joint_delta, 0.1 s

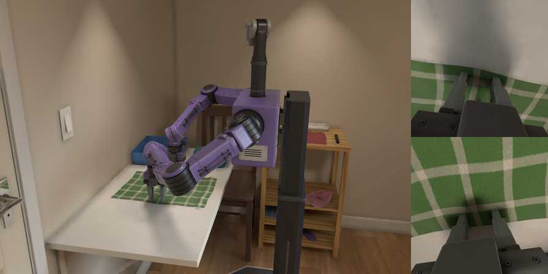R joints 92 34 65 107 -74 -80 6, 436 -102 794, 0 -1 -100, 100 1 0, 41. L joints 56 47 105 111 31 107 -63, 439 158 794, 0 0 -100, 100 0 0, 41. Torso joints 724. Base. Camera -71 1509 1526, 21 -93 -31, -98 -22 0

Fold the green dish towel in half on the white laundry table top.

R498499500498499501499499 L500499500498501499499499 T496 B500500500
